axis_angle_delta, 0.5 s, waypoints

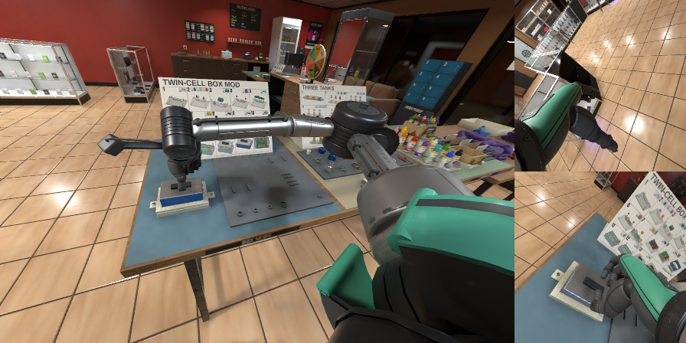R 521 -156 72, 3 1 -100, 94 -33 3, 13, tips 17 27 106, 17 67 107, 7 43 73, -10 40 65, -21 39 58. L 478 359 297, 0 0 -100, -85 -53 0, 96, tips 15 12 123, 21 -106 124, 4 -106 125, -13 -107 122, -28 -104 102. Base. Head -40 30. Camera 135 -59 389, 58 -56 -59, -64 -76 10

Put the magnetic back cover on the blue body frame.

right position: -5.7 -0.9 7.5; gripper: 3.2; thumb: -0.2 -1.3 0.2; index: -0.2 1.2 0.2; middle: 0.0 0.0 0.1; ring: 0.0 0.0 0.1; little: 0.0 0.0 0.0
left position: -0.1 0.0 0.0
